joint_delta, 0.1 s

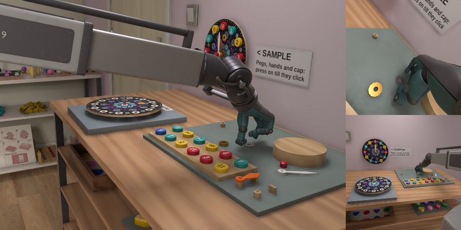R joints 13 79 216 20 -44 -32, 826 -117 19, 2 1 -100, 99 16 2, 20, tips 16 21 105, 17 74 105, 6 37 87, -9 31 78, -19 32 71. Torso joints 705. Base. Camera 137 -738 350, 55 79 -27, 82 -57 2

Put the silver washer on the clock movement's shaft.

R501490502504509494500t500500500i500500500m500500500r500500499l501500500 B500500500
